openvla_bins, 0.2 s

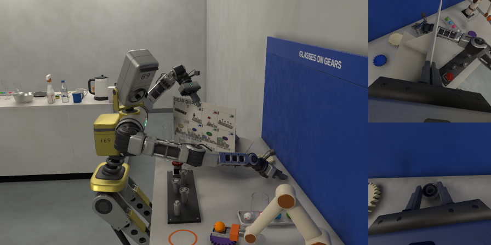R 479 255 1609, 84 39 38, 28 29 -91, 39. L 76 -94 1675, 50 84 -22, -70 23 -68, 3. Base. Camera 769, -2 -95 -31

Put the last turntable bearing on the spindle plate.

128 128 128 128 128 128 67 128 128 128 128 128 128 1 128 128 128
